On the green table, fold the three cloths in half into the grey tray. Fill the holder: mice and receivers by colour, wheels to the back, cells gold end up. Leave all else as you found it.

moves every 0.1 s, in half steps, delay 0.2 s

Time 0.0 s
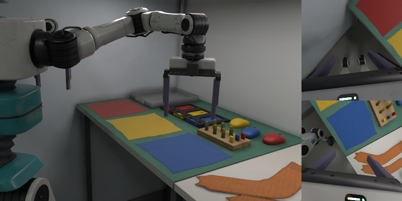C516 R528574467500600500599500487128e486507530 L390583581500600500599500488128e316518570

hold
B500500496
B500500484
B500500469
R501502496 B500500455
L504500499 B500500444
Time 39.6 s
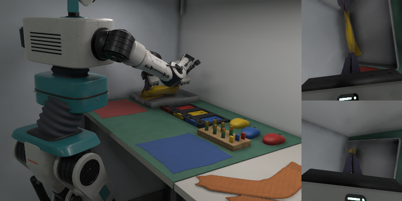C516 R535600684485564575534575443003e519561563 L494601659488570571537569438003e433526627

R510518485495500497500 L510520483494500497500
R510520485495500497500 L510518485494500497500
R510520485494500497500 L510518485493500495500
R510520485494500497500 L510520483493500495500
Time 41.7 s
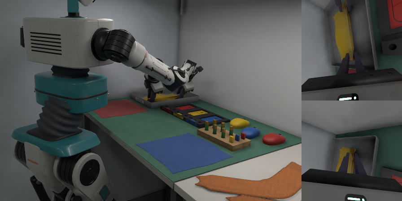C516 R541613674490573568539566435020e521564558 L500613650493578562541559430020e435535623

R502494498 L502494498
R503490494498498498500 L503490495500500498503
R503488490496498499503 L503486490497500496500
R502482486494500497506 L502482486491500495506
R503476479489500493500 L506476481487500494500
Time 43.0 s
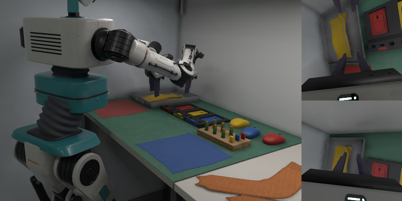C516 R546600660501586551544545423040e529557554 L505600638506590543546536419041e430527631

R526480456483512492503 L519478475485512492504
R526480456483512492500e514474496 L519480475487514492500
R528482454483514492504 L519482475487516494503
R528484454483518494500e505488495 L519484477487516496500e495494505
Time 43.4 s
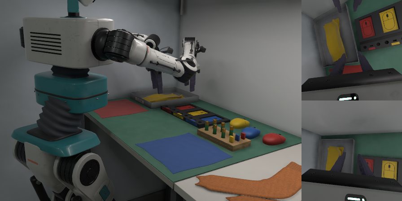C516 R552595650511591539541532414048e532553553 L508595632514594531542523412049e427526633

R528486454483518496503e506484499 L519486479487518496503e497496505
R526488454483518496500e508480499 L520488481487520496500e496500503
R528488454485520496500 L520490483490520497500
R528492454485520496500 L520490483490520497500
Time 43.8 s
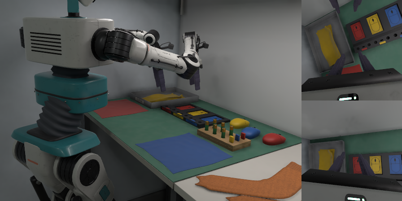C516 R558591640519595525531519407055e534549552 L513591627521596519531512406055e426525634

R528492454488520498504 L520494483492520497504
R528494456488522498500 L520496487494520497500
R525496460488520498500 L518496487494520499500
R520498467490516499500 L515498492496518501500
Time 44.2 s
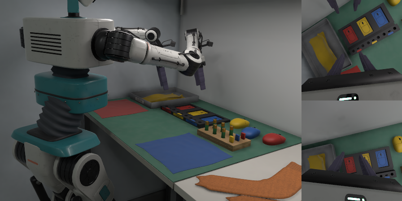C516 R564589629524596512516508402059e536546551 L517589623525596508516504401059e427526634

R517500474494514499500 L513500494496514501500
R513500480496510499500 L509500495498508498500
R508500487496506501500 L506500497500504498500
L502498500500502500500
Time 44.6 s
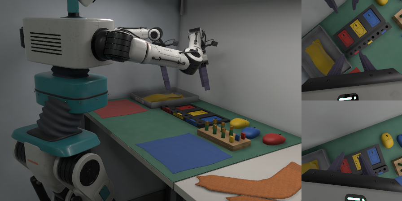C516 R569589622526597502502501400059e536545550 L521589621526597501502500400059e429527631

hold
L500500500
hold
B496500500
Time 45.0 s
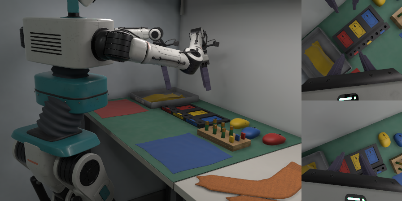C516 R570589620526597499500499400059e536545550 L521588620526597500500500400059e430528631

B486500500
B472500500
B458500500
B448500500
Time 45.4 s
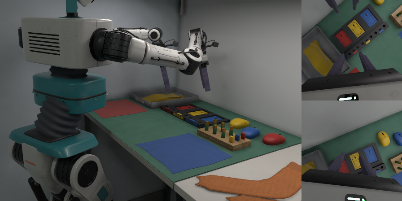C516 R569589618525597499500499400059e535545548 L520589619526597500500500400059e428528629

B443500499
B444500499
B449500500
B457500500
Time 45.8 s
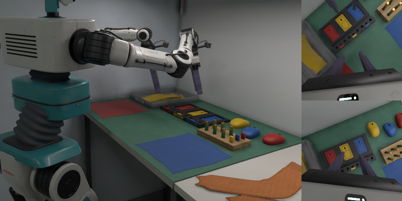C516 R556588600526597499500499400059e523545530 L508589600526597500500500400059e416528611

B469500500
B484500500
B496500503
B499500513
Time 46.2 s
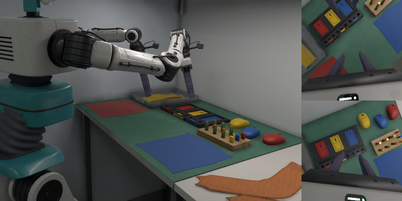C516 R544588582526597500500500400059e512545514 L496588583526596500500500400059e405528595

B497500527
R496496501 L498498500 B493500540
R496496503 L498498500 B489500551
R498500502 L498500500 B487499561
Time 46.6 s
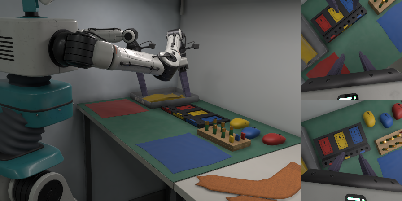C516 R539589591526597501505499400059e510545518 L491589589526597502506500400059e400528594

L498500500 B487499567
R498500500 B487499571
B486499571
B486499569
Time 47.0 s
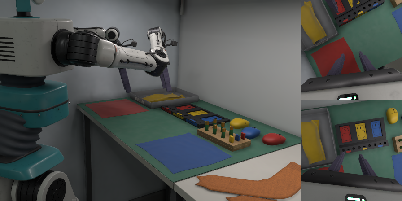C516 R516588613525597505524499403059e502544535 L469589602525597506525500403059e380528590

L500498498 B488500564
B490500556
B492499546
R502500500 L502500500 B493499535
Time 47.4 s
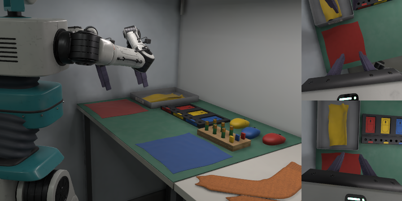C516 R486588632524597510544499410059e488545553 L443588611524596512544500410059e358528581

R504500499 B496500521
L502500500 B499500508
R504502499 L502502500
R504502499
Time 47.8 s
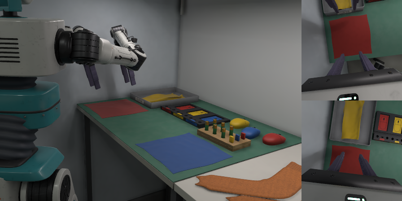C516 R473588638523597513552499415059e480545561 L431588613522596514552500415059e347528574

hold
hold
hold
hold
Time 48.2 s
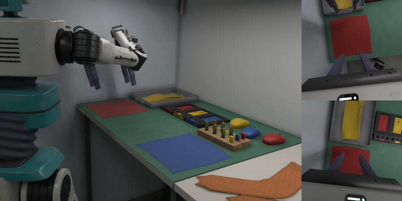C516 R473589638522597513552499415059e481545561 L431589613522597514552500415059e348528575

R500510500 L500510500
R502522500500500500495 L502522500500500500496
R504534501 L502534502
R504544501500500500492 L502544502500500500492
R504552501 L504552501
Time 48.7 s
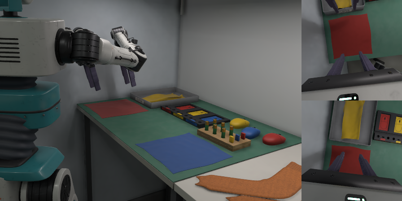C516 R473591638522597513552499415059e481546561 L431591613522597514552500415059e348529574

R503558504502502500496 L504558501500502500497
R505560503 L504558501
R504560501 L504558501
R504550501 L504552501
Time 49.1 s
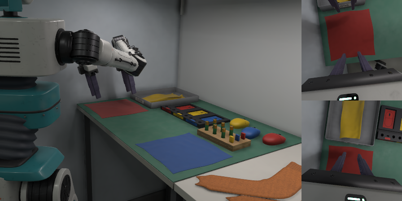C516 R474602639522597513552499414047e481551560 L432602614522597513552500414047e349535574

R502542502500500502497 L504542501500500500496
R502532502 L500530502
R502522500 L500522500
R500510500
